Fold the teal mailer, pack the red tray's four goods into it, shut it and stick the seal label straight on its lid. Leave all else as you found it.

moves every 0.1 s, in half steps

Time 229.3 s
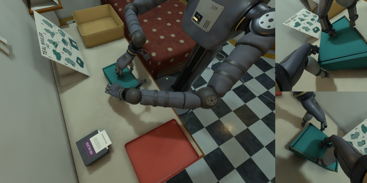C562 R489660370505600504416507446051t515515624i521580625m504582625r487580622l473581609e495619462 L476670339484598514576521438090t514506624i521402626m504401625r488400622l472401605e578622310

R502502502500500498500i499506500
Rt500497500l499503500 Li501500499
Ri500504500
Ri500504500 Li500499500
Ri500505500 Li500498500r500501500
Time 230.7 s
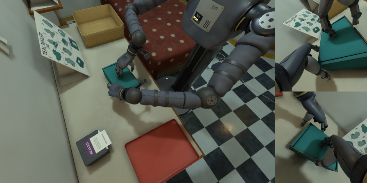C562 R489660370506600503416507446058t515511624i521584626m504583626r487584622l472586609e495619462 L476670339484598514576521438096t515512623i523393624m506394625r490460570l479462562e578622310

R498488502502500500500m500500499 L488486484m500505500
R494472503500496502500t500501500r500499500l500499500 L478472467t500496501m500505500
R485456510498482502500i500497500m500499500 L487454444t500498501i500501500m500501500
R477454519498466502500t500502500i499498499m500498500r500498500l500498500 L507442428500498502500t500493501i499502500m500502500r500499498l500500499
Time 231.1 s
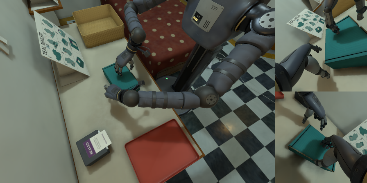C562 R488655371505600503419506442058t515511624i522585626m504583625r487583622l472585609e494616464 L473664333485598514576521438094t515507624i524398626m506399625r490460567l479461560e576619309

R471462525498458502500i499497499 L524442418497486510500t500497500m500503500r500500499
R469474526498454502500t500503500i499500500m500499500r500498500l500498500 L532454421494472519500t500497500i500505500m500505500
R466486528498452500500t501510499i500496500m500498500r500498500 L535474432493460527500m500505500r500500501
R466492528498452500500t500501500i500499500m500500501r500497500l500498500 L531488445492452533500t500495500i500507500m500505500l500500501
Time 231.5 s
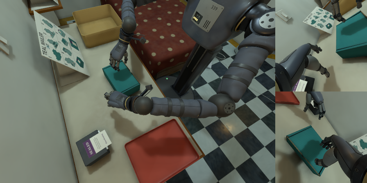C562 R481649377503600504443504418051t515515624i521582625m504581625r487581622l472582609e492609476 L479654316470595505583528452085t515504625i524403626m506403625r490460566l478461559e590619298

R468492528498454500500t500506500i500495500m500498500 L523496461492450535500t500493500i500504500m500505500
R468492528498456500500t500499501m500497500r500498500l500498500 L518498472492454535500i500505500m500505500
R468494528498458500500t500503500i500498500m500499500 L515502478490454535500t500495499i500504500m500505500e556600571
R469494526498456500500t500499500i500499500m500499500 L515506474490450535500t500498499i500504500m500506500l501500500e543626620
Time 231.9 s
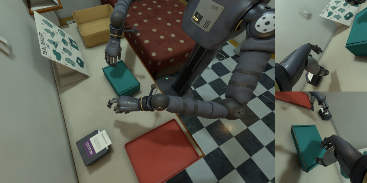C562 R474648383502600503473503404045t515518624i521578625m504578625r487578622l473580609e492604483 L482653308448584485585548479071t515496625i524410626m506410625r490460566l478461560e606632303

R466494528498454500500t500502500i500499500r500498500l500498500 L518510468492446535500t500492500i500509500m500505500e529622653
R466494528498452500500t500506500i500496500m500498500r500497500l500497500 L518510466490444535500t500496500i500504500m500506500
R468494528498452500500t500501500i500499500m500499500 L516514468490446535500t500491500i500509500m500505500
R470494527498456500500t500507499i500496500m500497500 L512516467490448533500t500497500i500504500m500505500
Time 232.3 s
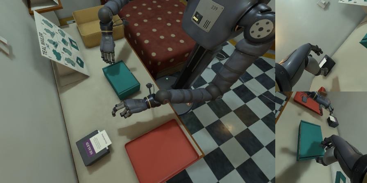C562 R467646389501600502507502400039t515522624i521575625m504577625r487576622l473578609e492601485 L485653300439567458572569506057t515489625i524417626m506417625r490460566l479461560e609653337

R475494521498464500500t500497500i500499500 L509518475491456525500t500497500i500504500m500505500e448516677
R487498510498480500500 L505516493t500501500m500501500e469502589
L500510500498492502500t500494499i500504499m500503499r500500499l500500499e496500514
Lt500499500i500502500m500502500r500500499l500500499e509500477
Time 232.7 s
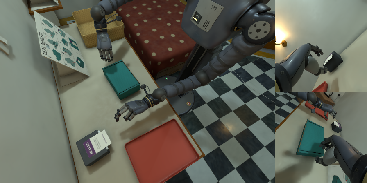C562 R464646392501600500523500403040t515520624i521574625m504575625r487575622l473577609e491601483 L487655296441558444561577516050t515486625i523422625m506420625r490460566l479461560e603655357

Lt500496500i500503500m500503500e514500466
R500500500 Lt499500500i500499500m500501500r500500501l500500501e518500456
Lr500500501l500500501e519498446
Lt500501500i500499500e520496438
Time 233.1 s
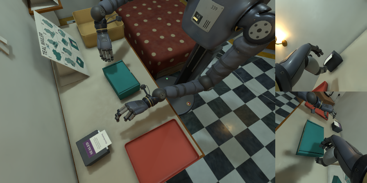C562 R464646391501600501523500403040t515519624i521574625m504575625r487575622l473577609e491601483 L486655296441558444561577516046t515484624i524423625m506423625r490460566l479461560e606655348

Re498492502 Le519490432
Le517484426
Le514478423
L500500500e510474423
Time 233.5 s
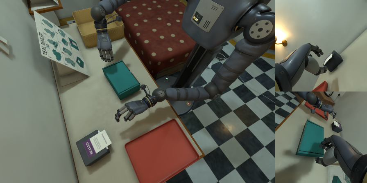C562 R464646391501600501523501403040t515519624i521574625m504575625r487575622l473577609e491600483 L487655296441558443561577516046t515484624i523422625m506423625r490460566l479461560e610652333

Le506468422
R498500502500496500500t500501500r500499500l500499500 L500502496500498502500t500496500i500504500m500504500e498468435
R489498511500482500500t500505500i500497500m500499500 L499510480496478514500i500502500m500501500r500500499l500500499e479492493
R477494519500468500500t500501500i500498500m500498500r500498500l500498500 L492522465495460526500t501490499i500504500m500504500r500500497l500500498e450510542
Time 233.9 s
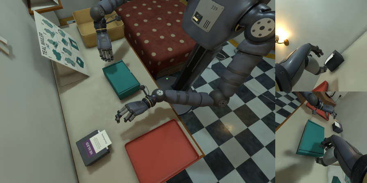C562 R463646392501600501528501404039t515521624i521574625m504575625r487575622l473577609e491600483 L487656294443555439557580519042t515482624i523425625m506425625r490460566l478461560e609647323

R473494521500466500500t500505500i500497500 L476530463493462525500t500495500i500505500m500504500r500500499l501500500
R477498519500470500500t500499500i501500500m500501500 L464532463494474519500t500496500i500505500r500500501
R482498514500474500500m500499500 L466528470497486512500t499500500i500501500m500500501
R487496510500480500500i500501500 L474520481t500493499i500503500m500503500r500500499l500500499
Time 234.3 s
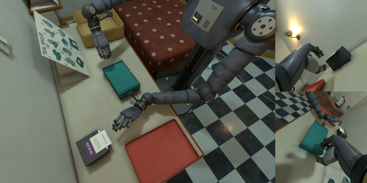C562 R458645396501600501550500413036t515522624i521572625m504574625r487573622l473575609e489600478 L481662286449544426539588526032t515476624i523430625m506428625r490460566l479461560e595646329

R495496505500488500500 L487510490t499500500i500501500m500502500r499500500l499500500
R500498502 Lt500495499i500504499m500504499r500500499l500500499
Lt500503501i501500500m500501500r500500501l500500501
Li500499500
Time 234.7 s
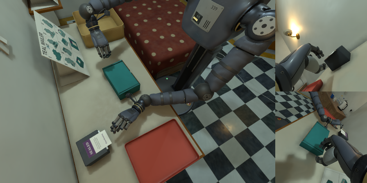C562 R457644397501600501554500416036t515521624i521572625m504572625r487573622l473575609e489600477 L479663284449544426539588526027t515474624i524432625m506431625r490460566l479461559e592645329

R500500500 L500500500
hold
L491500495
L476502485
L464504479t500499500i500501500
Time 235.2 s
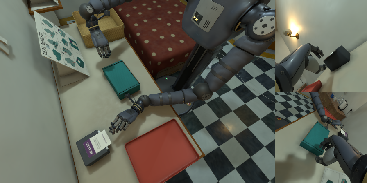C562 R457644397501600501554500416036t515521624i521572625m504572625r487573622l473575609e489600477 L477663283449544426539588526030t515475625i523431625m506431625r490460566l478461560e589644329

L461504475
L463502475t500496499m500501500
L466500478t500492498i500502499m500503499r500500499l501500498
L476500485t500499500i500501500m500501500r500499500l501500500
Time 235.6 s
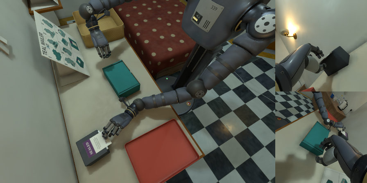C562 R457644397501600501554500416036t515521624i521572625m504572625r487573622l473575609e489600477 L469664278449544426539588526024t515471624i523432625m506432625r490460566l479461560e578637330

Lr500499500
Lt500504501r500500501
hold
Lt500495500i500504500m500504500
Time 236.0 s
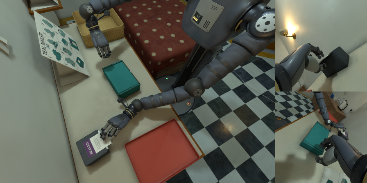C562 R457644397501600501554500416036t515521624i521572625m504572625r487573622l473575609e489600477 L467664277449544426539588526026t515473624i523432625m506433625r490460566l479461560e576635330

hold
Li500504500m500505500
Lt500495500i500504500m500505500
Lt500496500i500504500m500505500
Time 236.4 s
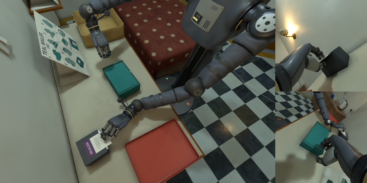C562 R457644397501600501554500416036t515521624i521572625m504572625r487573622l473575609e489600477 L467664277450544426539588526015t515467624i523437625m506438625r490460567l479461560e576635330

Lt500496500i500505500m500505500
Lt500495500i500505500m500505500
Li501500500m500505500
Lt500495500i500499500m500505500
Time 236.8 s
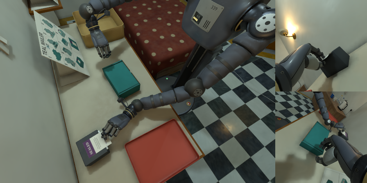C562 R457644397501600501554500416036t515521624i521572625m504572625r487573622l473575609e489600477 L467664277449544426539588526004t515462625i524441626m506444625r490460567l479461560e576635330

Lt500495500m500500499
Lt500493498i499505499m500504498r500500499l500500499
Lt501493497i499506499r500500497l500500498
Lt501493497i499508498m499508497l500500497
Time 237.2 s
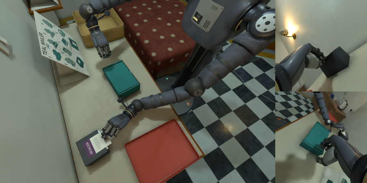C562 R457644397501600501554500416036t515521624i521572625m504572625r487573622l473575609e489600477 L467664277449544426539588526000t515457624i524442626m507444625r490460565l479461559e576635330

Lt501493497m499508497r500500497
Lt501492497m499508497r500500497l500500497
Lt501491497i499506498r500500497
Lt501490496i499507498m500508496l500499498
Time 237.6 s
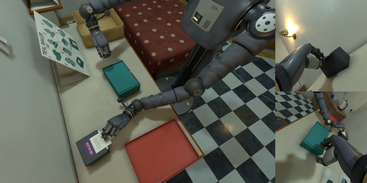C562 R457644397501600501554500416036t515521624i521572625m504572625r487573622l473575609e489600477 L467663277449544426539588526000t515457624i524443625m506445626r490460561l479461555e576635330

L498496500t501489496m500509496r500499498l500499498
L494480497t501488495i498508497
L491466495t501487494m499510495r500499498l500499498
L489458493t501488495i499504498r500499498
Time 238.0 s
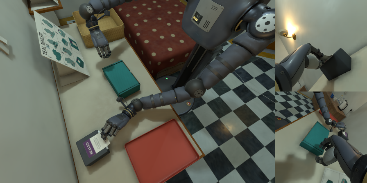C562 R457644397501600501554500416036t515521624i521572625m504572625r487573622l473575609e489600477 L466660276450544426539588526000t515457623i523446625m507446625r490459559l478459553e577635329

L487458490m499509496r500499498l500499498
L487454492t502485494m499509495r500499498
L489450495t502483493i499505498m499510495
L489456493t501487495i500503499m499508496r499499499
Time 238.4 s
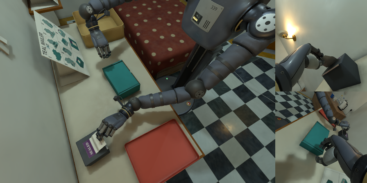C562 R457644397501600501554500416036t515521624i521572625m504572625r487573622l473575609e489600477 L464651274450544426539588526000t515457623i523446624m506447625r490458557l478458551e576634327

L489458493r499499499
L492456497
L498458498
L504458500
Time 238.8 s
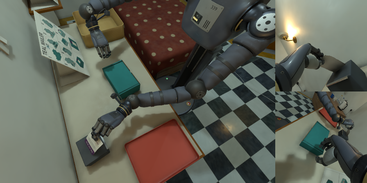C562 R457644397501600501554500416036t515521624i521572625m504572625r487573622l473575609e489600477 L462642273450544426539588526000t515457623i524445625m506447625r490457556l478458551e576633326

L513454512
L525446527
L530450550
L527460576
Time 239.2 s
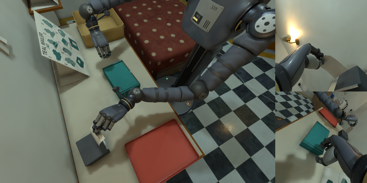C562 R457644397501600501554500416036t515521624i521572625m504572625r487573622l473575609e489600477 L466632279449544426539588526000t515457623i524445625m506447625r490457556l478458551e581638327

L518476595t501486494i499506498m500508496e515522522
L511488604t501484493i498507498m500509495e507516523
L507496604t501482492i498508497m499510494e502516536
L505498605
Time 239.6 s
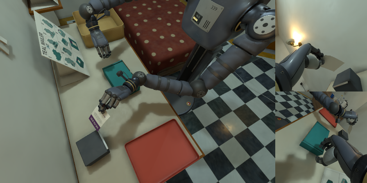C562 R457644397501600501554500416036t515521624i521572625m504572625r487573622l473575609e489600477 L469628298449544426539588526000t516457623i523446625m507447625r490457556l478458551e583642334

L507496606500502500500t501485494i499506498m499508496
L507494606t501488496i499504499m500507497l500500499e493508537
L507496604e484494514
L506496601t500487495i499505498e474484501
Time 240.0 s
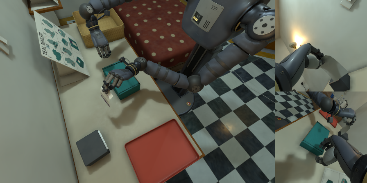C562 R457644397501600501554500416036t515521624i521572625m504572625r487573622l473575609e489600477 L470627323449544426539588526000t515457624i523445625m506447625r490457556l478458551e581644341

L506498601t501485493i499507497m499509495e468478500
L507496604t501483493i499508497e461474505
L507496606t501482492m499510495e456470511
L507496604e452466516
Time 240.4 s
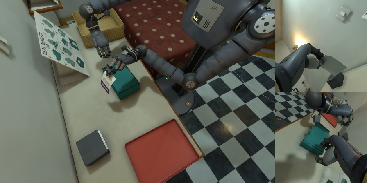C562 R457644397501600501554500416036t515521624i521572625m504572625r487573622l473575609e489600477 L472627345449544426539588525000t515457624i524446625m506447625r490457556l478458550e574638342

L505502593e455466521
L504512579e461468523
L503520557e471476519
L502528531e483484508
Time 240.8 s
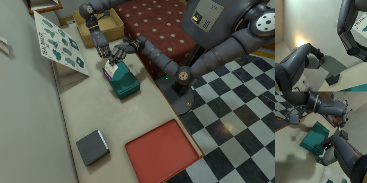C562 R457644397501600501554500416036t515521624i521572625m504572625r487573622l473575609e489600477 L473629363449544426539588525000t515457624i524446625m507447625r490457556l478458550e565632347

L501526510t500485494i498506497m499508495e492490499
Lt500488495i499504498m499507496
L502502500500502500500
Li499505498
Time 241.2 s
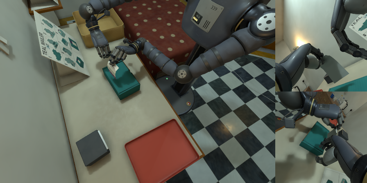C562 R457644397501600501554500416036t515521624i521572625m504572625r487573622l473575609e489600477 L473632364448544427540588525000t515457624i524445625m506447625r490457556l478458550e564631347

hold
L500508498496504498500
L502524498491510493500
L508534501489512493500
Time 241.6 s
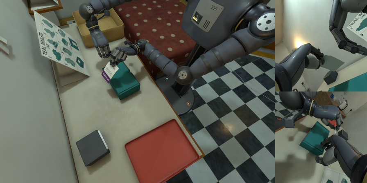C562 R457644397501600501554500416036t515521624i521572625m504572625r487573622l473575609e489600477 L473634364447543427542588521000t515457623i523445625m506447625r490457556l478458550e565632345

L513536506493510495500
L519532510496506498500
L524524515
L528522518
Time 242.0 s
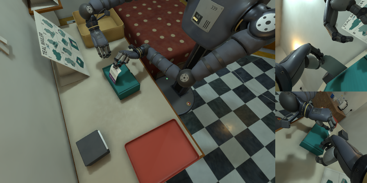C562 R457644397501600501554500416036t515521624i521572625m504572625r487573622l473575609e489600477 L477641366444542428545588515000t515457623i523445625m506447625r490457556l478458550e568635344

L528522518500500498500
L526524515
L524526515502500496500
L523528513505500495500e509508505
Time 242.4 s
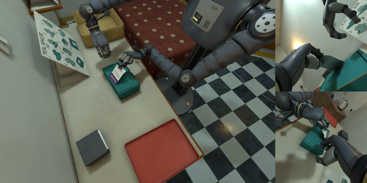C562 R457644397501600501554500416036t515521624i521572625m504572625r487573622l473575609e489600477 L482646370445543429547587516000t515457623i523445625m506447625r490457556l478458550e572638345

L521530513505500493500
L519532510505500493500
L515532510505500493500
L513532508505500493500
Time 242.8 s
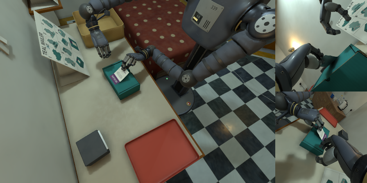C562 R457644397501600501554500416036t515521624i521572625m504572625r487573622l473575609e489600477 L486653372447548430551584519000t515457623i523445625m506447625r490457556l478458550e574640347

L509532505505500491500
L506524503505500493500
L502512500
hold
